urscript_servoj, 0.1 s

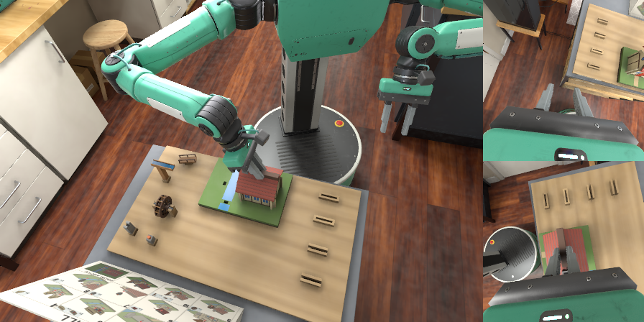R joints 69 68 -65 117 -87 74 -19, 538 -281 145, 19 39 -90, 90 -43 0, 13. L joints 95 39 -91 133 -117 81 77, 494 77 186, 50 -18 -85, -34 -94 0, 40. Torso joints 527. Camera 987 -314 848, -57 -1 -82, 11 99 -9
servoj([1.1989, 1.1848, -1.1337, 2.0335, -1.5158, 1.2837, -0.3287]) # right
rq_move(225) # right
servoj([1.6639, 0.6822, -1.5805, 2.3231, -2.0346, 1.4088, 1.3441]) # left
rq_move(162) # left
set_torso([0.527])

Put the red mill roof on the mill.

servoj([1.1972, 1.1845, -1.1345, 2.0327, -1.5173, 1.2825, -0.3299]) # right
rq_move(255) # right
